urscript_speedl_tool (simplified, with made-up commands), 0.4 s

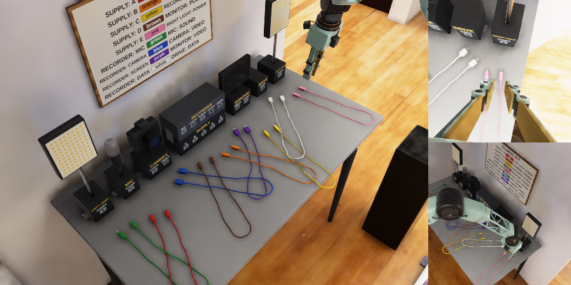R 353 1056 1347, -12 99 9, 65 1 76, 28. Base. Camera 1168, -3 74 67, 100 4 0

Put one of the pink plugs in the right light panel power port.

speedl(in_tool([-0.002, 0.008, 0.096, 0.01, 0.00, 0.00]), a=5)
rq_move(214)
set_base([0.000, 0.000, 0.000])
